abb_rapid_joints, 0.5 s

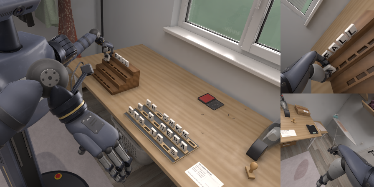R joints 102 50 -68 112 77 -98 58, 513 -203 1225, 0 0 -100, 100 0 0, 96, tips 15 -12 123, 21 106 124, 4 106 125, -13 107 122, -28 104 102. L joints -44 34 93 75 50 -66 -25, -31 830 915, -14 12 -98, -53 -85 -3, 7, tips 15 -35 124, 24 -57 126, 6 -57 125, -10 -43 56, -22 -42 50. Torso joints 719. Base. Camera 680 -490 1646, -26 78 -58, 93 36 8
T_ROB_R: MoveAbsJ [102.1,50.4,-67.5,112.2,76.5,-98.3,57.8], vmax, fine, tool0;
T_ROB_R: g_MoveTo 96.0;
T_ROB_R: Set_thumb [14.9,-12.0,123.1];
T_ROB_R: Set_index [21.1,105.7,124.2];
T_ROB_R: Set_middle [3.9,106.3,125.3];
T_ROB_R: Set_ring [-12.6,106.7,121.6];
T_ROB_R: Set_little [-28.2,104.4,102.2];
T_ROB_L: MoveAbsJ [-44.1,33.9,93.4,74.7,49.7,-66.0,-25.4], vmax, fine, tool0;
T_ROB_L: g_MoveTo 7.1;
T_ROB_L: Set_thumb [15.3,-34.8,124.3];
T_ROB_L: Set_index [23.8,-57.0,125.8];
T_ROB_L: Set_middle [6.5,-56.8,125.5];
T_ROB_L: Set_ring [-9.9,-43.2,56.0];
T_ROB_L: Set_little [-21.8,-42.0,50.5];
Set_torso [719.5];
Set_base [0.0,0.0,0.0];

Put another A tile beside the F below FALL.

T_ROB_R: MoveAbsJ [102.1,50.5,-67.5,112.2,76.5,-98.3,57.8], vmax, fine, tool0;
T_ROB_L: MoveAbsJ [-42.9,34.6,92.2,71.5,50.5,-64.2,-27.6], vmax, fine, tool0;
T_ROB_L: g_MoveTo 0.0;
T_ROB_L: Set_thumb [16.2,-49.8,119.2];
T_ROB_L: Set_index [22.4,-49.9,122.9];
T_ROB_L: Set_middle [5.9,-49.2,122.1];
T_ROB_L: Set_ring [-10.2,-42.7,55.7];
T_ROB_L: Set_little [-21.4,-41.9,51.0];
Set_base [-0.1,0.1,0.0];
